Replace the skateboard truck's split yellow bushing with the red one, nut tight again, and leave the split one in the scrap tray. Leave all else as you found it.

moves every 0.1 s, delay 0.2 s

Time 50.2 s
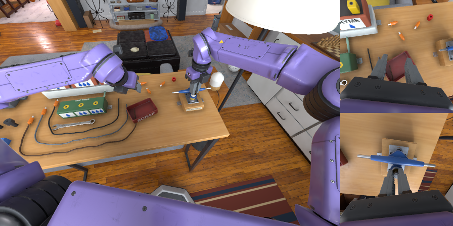C555 R530608355501600500582500557013e586544283 L463597348508587549599500484045e389553279 E510554

R505501496500431500500
R505501496500431500500
R505501496499431500500
R505501497499431500500
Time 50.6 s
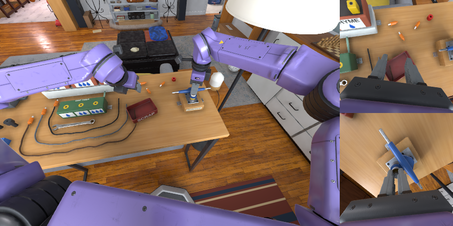C555 R530608354500600500516500599013e587544283 L463597348508587549599500484045e389553279 E510554

R505501497500430500500
R505501497500430500500
R505501497500434500500
R504501497500453500500
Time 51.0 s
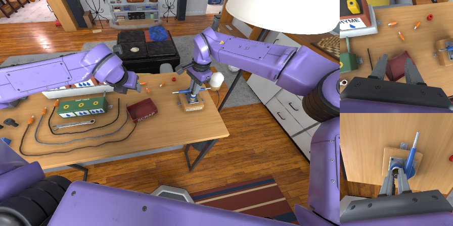C555 R530608354500600500440500580013e587545283 L463597348508586550599500484045e389553279 E510554

hold
R504501497500491499500
hold
hold
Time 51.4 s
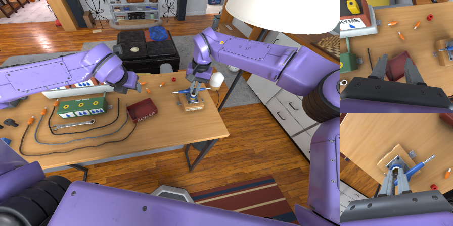C555 R530608354500600499405500532013e587545283 L463597348508587549599500484045e389553279 E510554

hold
R504501497500500500515
hold
hold
hold
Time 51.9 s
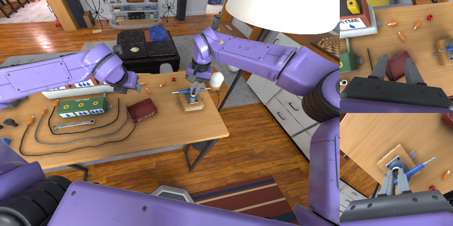C555 R530608354500600499405500530015e587545283 L463597348508587549599500484045e389553279 E510554

R503503497500512499500
R503503497500534499500
R504502498500554499500
R504502497500565499500e468505509
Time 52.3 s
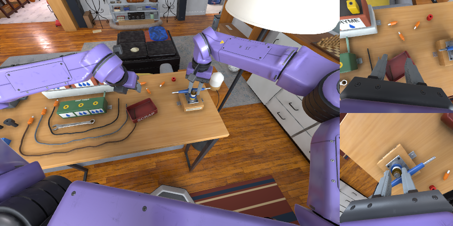C555 R530608354500600499405500532028e587545283 L463597348508587549599500484045e389553279 E510554

R504502497500568500500
R503501497501569500500
R503502497501569499500
R504502497500570499500
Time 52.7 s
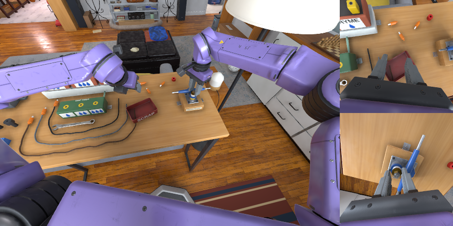C555 R530608354500600499446501584028e586544283 L463597348508587549599500484045e389553279 E510554

R504502497500570500500
R504501497500570500500
R503502497500570500500
R503502497500569499500
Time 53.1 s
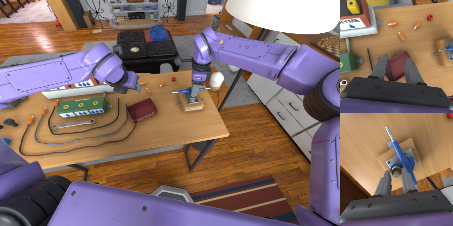C555 R530608354501600500523500597028e586544283 L463597348508587549599500484045e389553279 E510554

R503502497500569499500
R503502497500570499500
R503501497500570499500e468505509
R504501497500570500500
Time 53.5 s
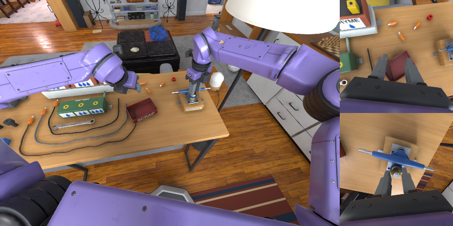C555 R530608354500600499586500551028e586544283 L463597348508587549599500484045e389553279 E510554

R504501497501569500500
R504502497501569499500
R504502497500570499500
R503502497500570499500
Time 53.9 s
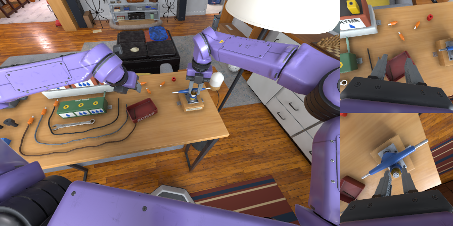C555 R530608354500600500596500473028e586543282 L463597348508587549599500484045e389553279 E510554

R503502497500570500500
R503502497500569500500
R504502497500570500500
R504502497500570499500e466506510
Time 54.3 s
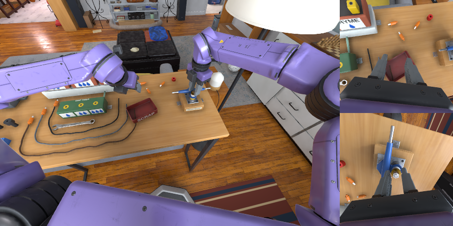C555 R530608354501600500547500412028e586543282 L463597348508587549599500484045e389553279 E510554

R504502497500570499500e466505510
R503502497500569499500e466505510
R503502497500557500500
R503503497500536500500
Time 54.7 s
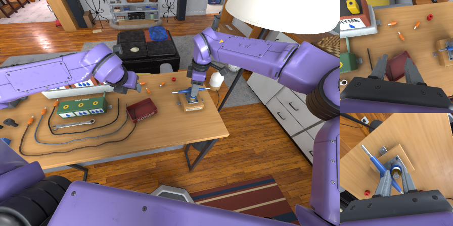C555 R530608354501600500469500405028e585542282 L463597348508587549599500484045e389553279 E510554

R504504496
hold
hold
hold
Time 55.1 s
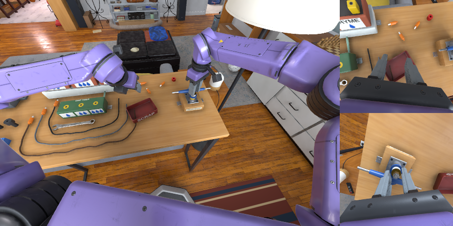C555 R530608354500600500427500432028e585541282 L463597348508587549599500484045e389553279 E510554

R503502497500500500472
hold
hold
hold
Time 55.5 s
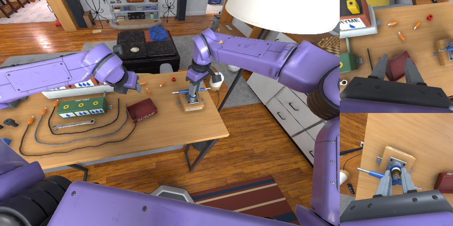C555 R530608354501600500426500432013e585541282 L463597348508587549599500484045e389553279 E510554

R503501497500488500500
R503501497500467500500
R503501497500447500500
R503501496500436500500
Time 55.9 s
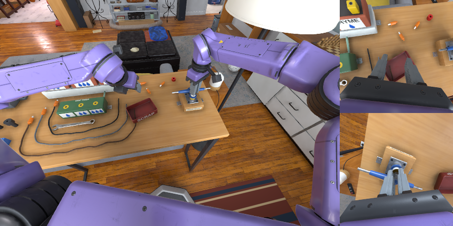C555 R530608354500600500428500430013e585541282 L463597348508587549599500484045e389553279 E510554

R503501496500432500500
R502501496500431500500
R502501496500431500500
R502501496500431500500
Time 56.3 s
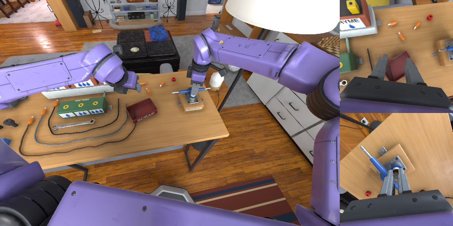C555 R530608354500600500486500401013e585542282 L463597348508587549599500484045e389553279 E510554

R502501495500430500500
R502501495499430500500
R502501495499430500500
R503501495499431500500
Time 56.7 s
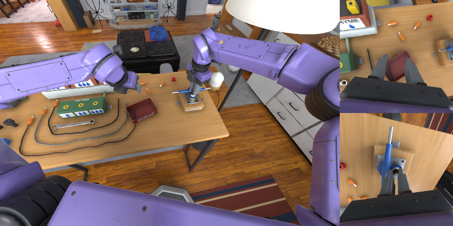C555 R530608354501600500562500421013e586543282 L463597348508587549599500484045e389553279 E510554

R503501494499431500500
R503501494499431500500
R503501494499431500500
R503501494499430500500
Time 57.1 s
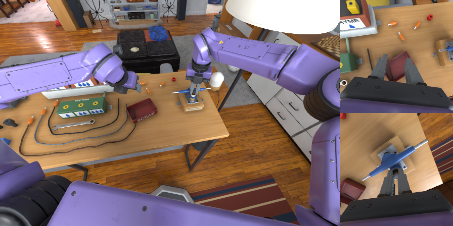C555 R530608354501600500599499490013e586544282 L463597348508587549599500484045e389553279 E510554

R504501494499430500500
R504501494499430500500
R504501495499431500500
R504501495499431500500
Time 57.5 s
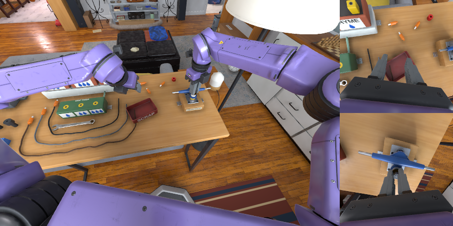C555 R530608354501600500576500565013e587544282 L463597348508587549599500484045e389553279 E510554

R505501495500431500500
R505501495500430500500
R504502496500442500500
R504503496499464499500
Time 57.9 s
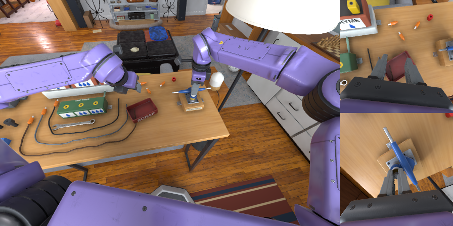C555 R530608354500600500506500600013e587545283 L463597348508587549599500484045e389553279 E510554

hold
hold
hold
R505501496500500500500
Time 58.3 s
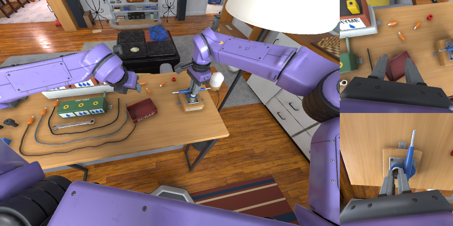C555 R530608354500600500456500590013e587545283 L463597348508587549599500484045e389553279 E510554

hold
hold
hold
R504499497
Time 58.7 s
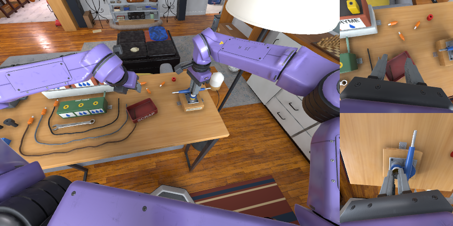C555 R530608354500600500455500589013e587545283 L463597348508587549599500484045e389553279 E510554

R503497497
hold
hold
hold
hold
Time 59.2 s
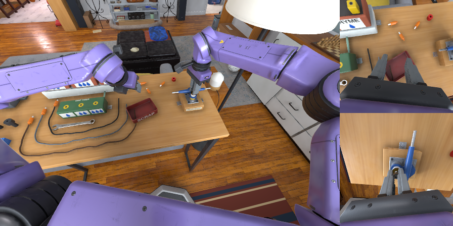C555 R530607354500600500455500589013e587545283 L463597348508587549599500484045e389553279 E510554

hold
R504502496
hold
R504502496
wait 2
R504496495
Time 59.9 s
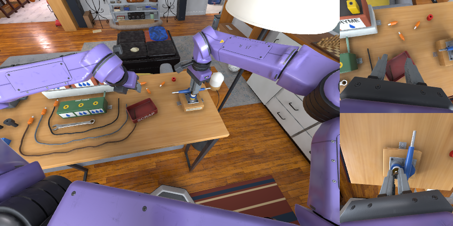C555 R530607354500600500455500589013e587544283 L463597348508587549599500484045e389553279 E510554

R504489494
R506484490500504500500
R510486483500509500500e481493501
R517500470500518500500
R524517459500527500500
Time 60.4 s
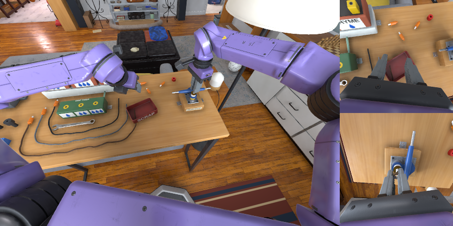C555 R530603353500600500457500590013e588543282 L463597348508587549599500484045e389553279 E510554

R528530452500535500500
R529538451500538500500
R524545459499530500500
R517549470499518500500
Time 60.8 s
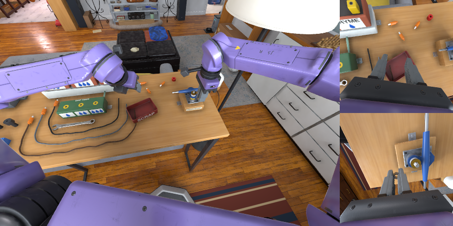C555 R537608340500600501487499599013e598540276 L463597348508587549599500483045e389553279 E510554

R510546483
R505539492
R503528496
R503519497
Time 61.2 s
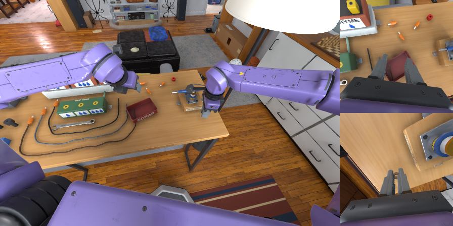C555 R542623331500600500508500600013e608545273 L463597348508587549599500483045e389553279 E510554

R503513498
R503511498
hold
hold
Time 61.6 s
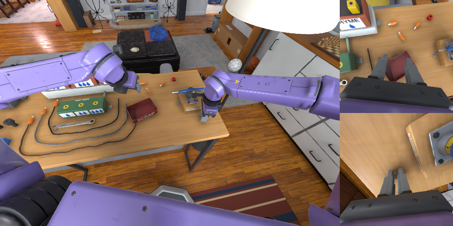C555 R542629331500600500508500600013e608548274 L463597348508587549599500484045e389553279 E510554

hold
R501501498
hold
hold
R501501498
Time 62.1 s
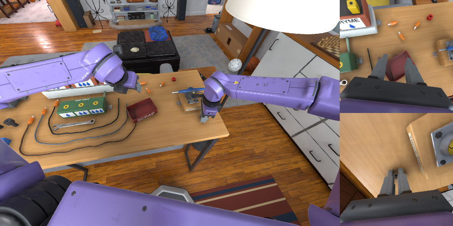C555 R542630331500600500508500600013e608549275 L463597348508586550599500484045e389553279 E510554

hold
hold
hold
R503501498500500500515
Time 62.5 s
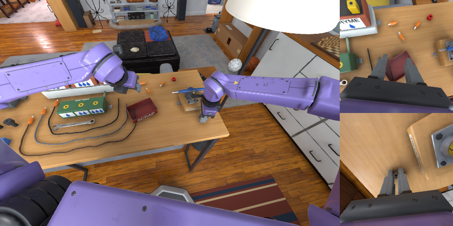C555 R541630331500600500508500600013e608549275 L463597348508587549599500484045e389553279 E510554

hold
hold
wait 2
R503495499
R504486500
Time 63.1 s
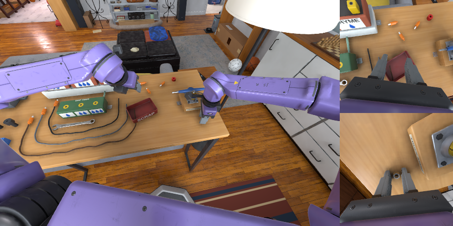C555 R541630330500600500508500600028e608549274 L463597348508587549599500484045e389553279 E510554

R503468503
R501452506501501500503
R497449513505513502500
R493458518510529504500
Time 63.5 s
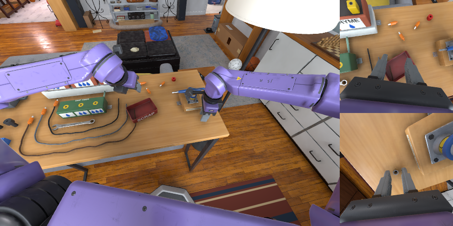C555 R541624331500600500508500600028e608547273 L463597348508587549599500484045e389553279 E510554

R490470526514543508500
R487476531517550511505
R486479535517553515500
R484479536517553518500
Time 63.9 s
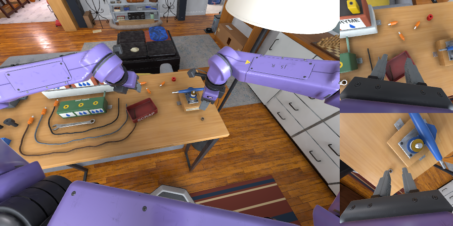C555 R538610339496599512541490591036e607542271 L463597348508587550599500484045e389553279 E510554

R485481535516551521500
R486484532515548522500
R490496525511537519500
R494512516507522512503
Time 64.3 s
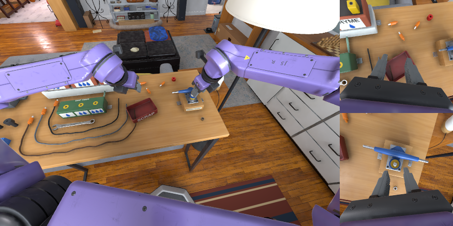C555 R532602351491593535587490549036e606541271 L463597348508587549599500484045e389553279 E510554

R498521508504510506500
R500522502
R502515499
hold
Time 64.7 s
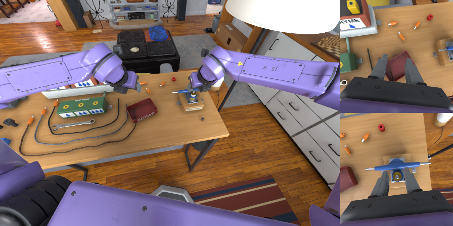C555 R529605357489589545597500524039e605544274 L463597348508587549599500484045e389553279 E510554

R503504498
hold
hold
hold
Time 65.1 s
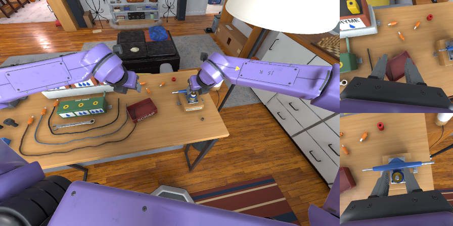C555 R529608357489588546597500524039e605545274 L463597348508587550599500484045e389553279 E510554

hold
hold
R504500498
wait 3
R503502499
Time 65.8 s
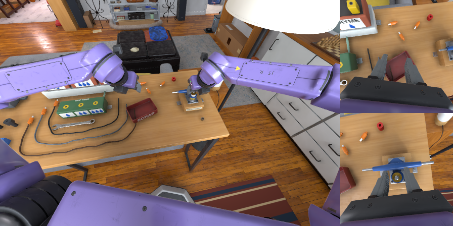C555 R529608357489588546597500524039e605545274 L463597348508587549599500484045e389553279 E510554

R503502500
hold
R502501500500500500461
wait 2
R503501498
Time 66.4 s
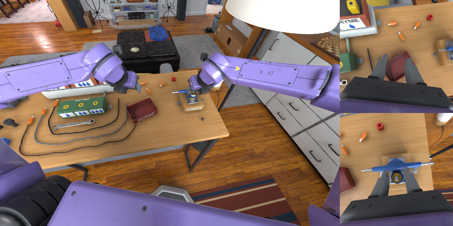C555 R530608357489588545597500524038e605545274 L463597348508587549599500484045e389553279 E510554

R503499498
R503488498
R502477496
R499476486500498500500
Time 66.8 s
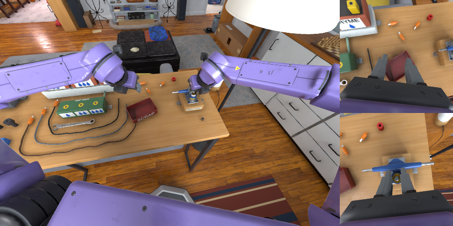C555 R529608357489588545597500524024e605545274 L463597348508587549599500484045e389553279 E510554

R494485472500496500500
R487505455500494500500
R483526443500492499500
R484545443500492499500
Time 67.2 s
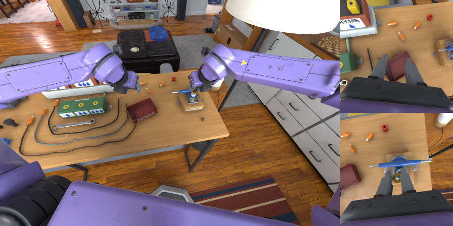C555 R528601352487588545596500527024e606542272 L463597348508587549599500484045e389553279 E510554

R487556452499493500500
R492556469
R497551484
R501539494500499500500
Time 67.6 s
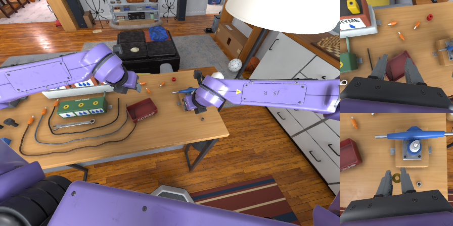C555 R522615335484588544594500535024e609544271 L463597348508587549599500484045e389553279 E510554

R502528497
R503516498
hold
hold
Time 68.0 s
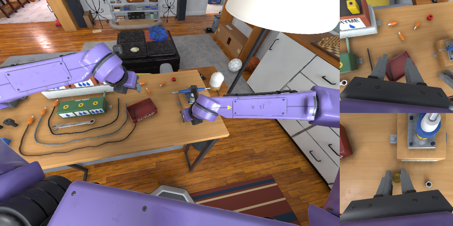C555 R521628333483589543593500536024e608549274 L463597348508587549599500484045e389553279 E510554

hold
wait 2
R503501498500500500514
hold
hold
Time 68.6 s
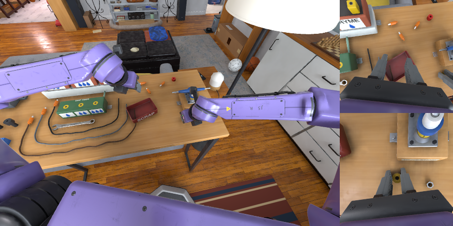C555 R521628333483589543593500536024e608550275 L463597348508587549599500484045e389553279 E510554

hold
R502493499
R503479499
R504461502
R506446507
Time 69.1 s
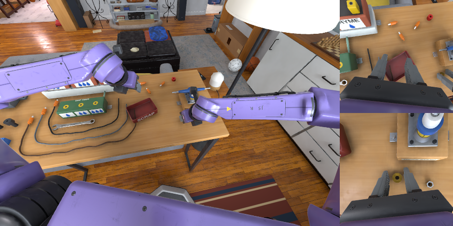C555 R521628332483589543593500536038e608550274 L463597348508587549599500484045e389553279 E510554

R510442520501503500500
R517448539502506500500
R522461554502509500500
R524476560502510500500
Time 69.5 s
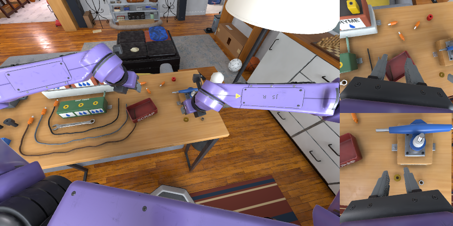C555 R522612335483588544594500535038e610544270 L463597348508586550599500484045e389553279 E510554

R521494549502508501500
R514515530
R508526512
R505527502501501500500
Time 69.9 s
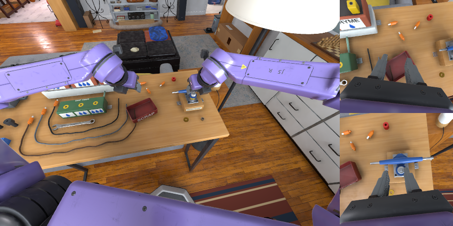C555 R528602353488588547597500526038e607543272 L463597348508587549599500484045e389553279 E510554

R504519499
R503511498
hold
hold
